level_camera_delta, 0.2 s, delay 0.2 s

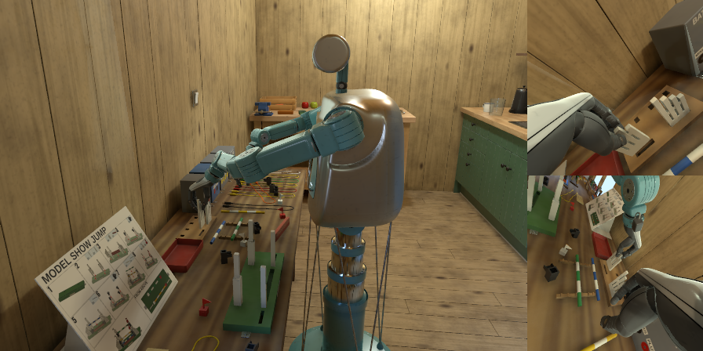R -94 561 1670, 0 100 0, -80 0 -60, 14, tips 15 27 124, 16 67 125, 6 44 74. L -260 595 1487, -1 100 -1, 99 1 -15, 3, tips 15 -37 124, 21 -55 125, 4 -55 125. Base. Camera 725, 0 30 95, 100 1 0

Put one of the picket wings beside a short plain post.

R500500500500500500501t500500500i500500500m500500500 L506480485500508500497t502483494i499511495m500506498
